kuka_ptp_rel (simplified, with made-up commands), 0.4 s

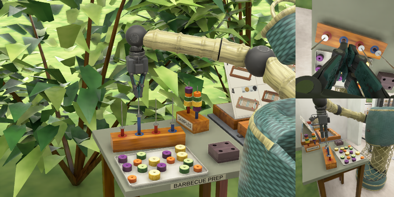R joints 105 -1 90 59 104 98 -112, 833 219 234, -1 0 -100, -13 -99 0, 3. Torso joints 568. Camera -918 760 891, 89 -30 -35, -32 -95 -1

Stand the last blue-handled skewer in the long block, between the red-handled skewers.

PTP_REL {A1 -1.03, A2 0.40, A3 -0.59, A4 1.16, A5 -0.53, A6 -1.15, A7 0.52}
GRIP(0.0)
